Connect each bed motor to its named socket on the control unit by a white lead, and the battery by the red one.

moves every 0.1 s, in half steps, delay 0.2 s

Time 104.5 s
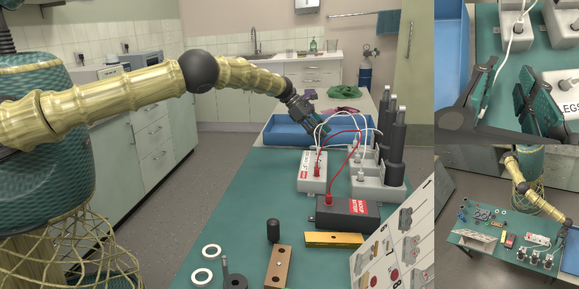C522 R586607532557577470439515422032e480529459

R512522499515502511500
R512522497507502507500
R508514499
hold
hold
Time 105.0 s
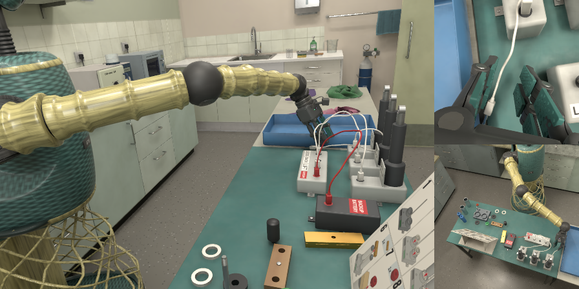C522 R589612532544588483434520428035e482536456

hold
R508516499500498500497
R516530498
R518536498502500498495
R516526498
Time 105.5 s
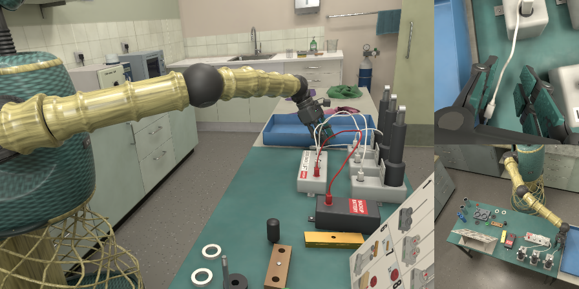C522 R590613531544588484434520428035e482538456

R508514497
R502504500
hold
R500498500500500500470
hold
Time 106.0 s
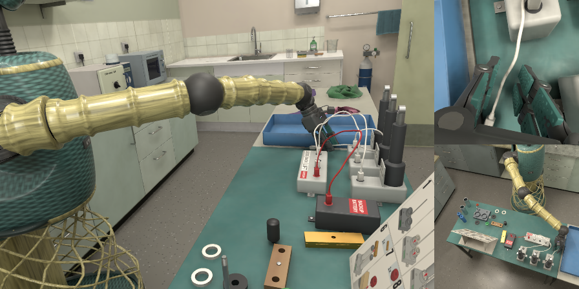C522 R593620531545588485434521428030e481543459

hold
hold
hold
hold
R498500500498498500500
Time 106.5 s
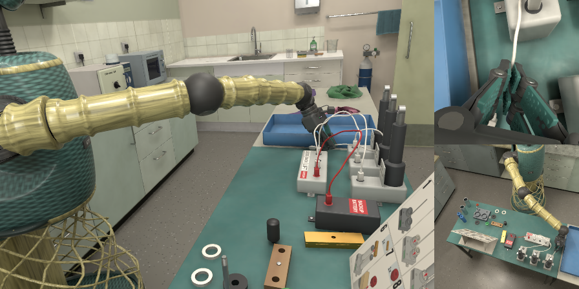C522 R593619531545588485434521428002e481543459

R492500499498492502500
R484500500497486506500
R478500500495482508500
R476500500493478509500
R476500498493478509500
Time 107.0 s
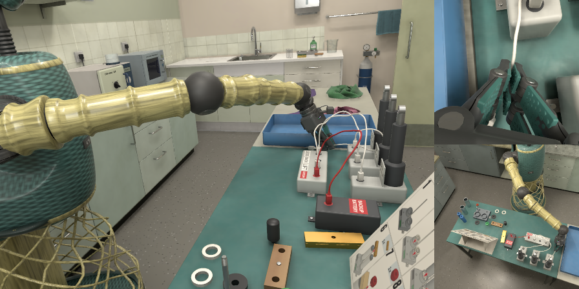C522 R591620531544588486438519424002e482542456

R474502500495478510500
R474502500495478510500
R474502500495478508500
R474500500495478508500
R474500500493476509500
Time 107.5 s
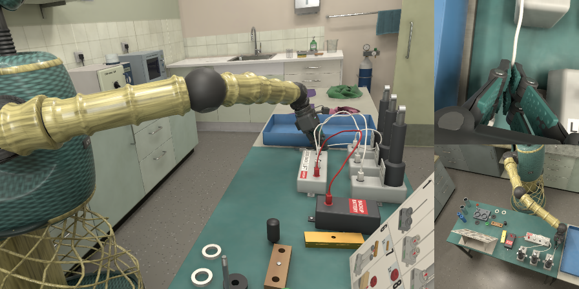C522 R585620530540591489454510412002e483539449

R476500500493478509500
R476502500495480510500
R480502498495484508500
R486500499497488506523
R492500501498492502500
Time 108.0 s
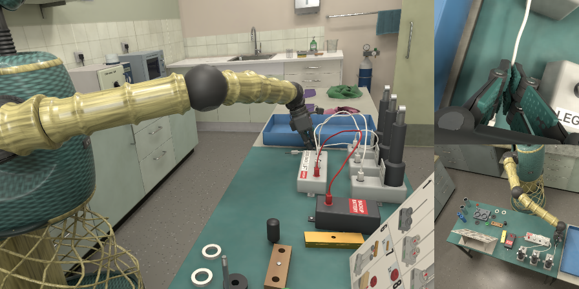C522 R578620530535593492473502404002e484537444

hold
R500500500500500500500
R498496500
R492482501
R484468502502500502507
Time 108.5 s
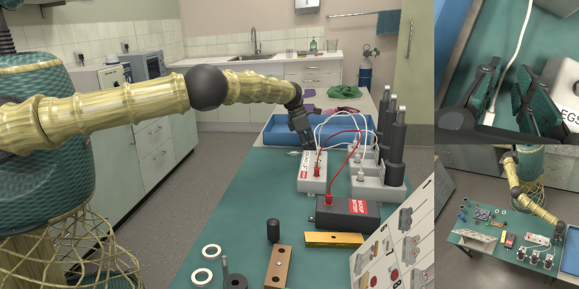C522 R576620530534594493479500402026e484536443

R475464506503500512500
R471470507504502522514
R471482507507502529500
R471490507509500533521
R473494506507500533500
